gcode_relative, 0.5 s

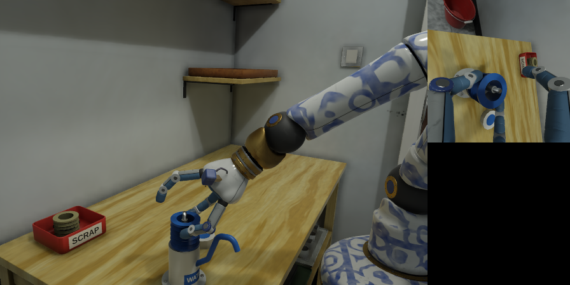R 514 194 144, 71 16 -68, 53 -76 37, 70, tips 0 -39 146, 45 26 146, -32 21 146. Base. Camera 320 719 428, 24 -94 -24, -97 -26 3

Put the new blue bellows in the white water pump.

G91 G1 X0.0 Y0.5 Z0.3 A0.0 B0.0 C0.0 S77.2
M100 (thumb) 0.0 -8.8 2.4
M100 (index) 3.0 1.8 0.0
M100 (middle) -10.8 14.3 3.1
